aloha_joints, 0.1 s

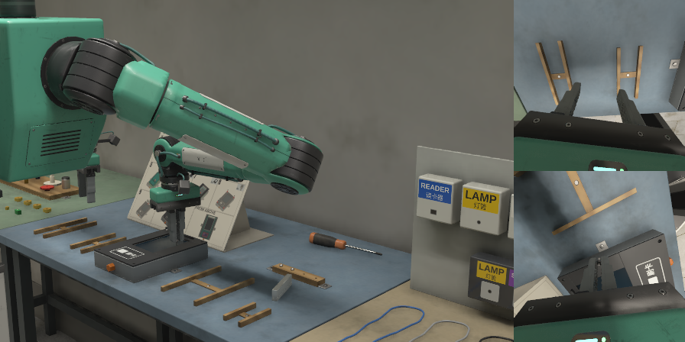R joints 59 33 -94 124 -124 88 18, 372 -84 90, 1 -1 -100, -96 26 -1, 7. L joints 43 67 -72 133 60 -84 50, 366 288 121, 0 1 -100, -26 -97 -1, 60. Torso joints 784. Base. Camera -654 -1344 638, 70 68 -23, 70 -72 0
[0.754, 1.169, -1.252, 2.328, 1.044, -1.469, 0.877, 0.54, 1.027, 0.581, -1.632, 2.165, -2.158, 1.541, 0.306, 0.07, 0.784, 0.000, 0.000, 0.000]

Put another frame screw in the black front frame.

[0.754, 1.169, -1.252, 2.329, 1.045, -1.468, 0.877, 0.54, 0.993, 0.426, -1.646, 2.163, -2.188, 1.615, 0.441, 0.00, 0.784, 0.000, 0.000, 0.000]
